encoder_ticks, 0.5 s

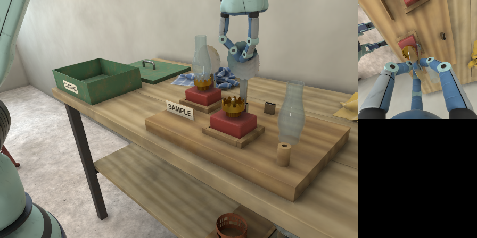R joints 12 14 79 3 76 33, 492 -96 217, 0 1 -100, 70 -72 -1, 1, tips 0 -7 144, 11 7 146, -6 1 145. Torso joints 144. Base. Camera 47 -516 370, 48 76 -44, 82 -56 -8
2185,2204,2944,2083,2917,2427,1,0,-7,144,11,7,146,-6,1,145,144,0,0,2048

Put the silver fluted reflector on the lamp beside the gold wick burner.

2184,2206,2954,2083,2904,2426,35,0,18,125,-24,-14,113,27,-16,112,144,0,0,2048
